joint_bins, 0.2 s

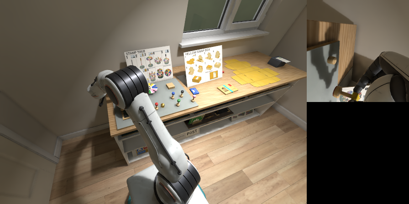R joints -18 34 94 -104 56 36, 783 5 98, 17 -83 -53, 98 20 0, 6, tips 24 48 176, 22 87 178, 9 64 89, -15 61 79, -31 59 72. Torso joints 400. Camera 14 122 688, 62 -31 -72, -44 -90 0

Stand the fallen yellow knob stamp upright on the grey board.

128 129 128 127 128 130 0 128 128 128 128 128 128 128 128 128 128 128 128 128 128 128 128
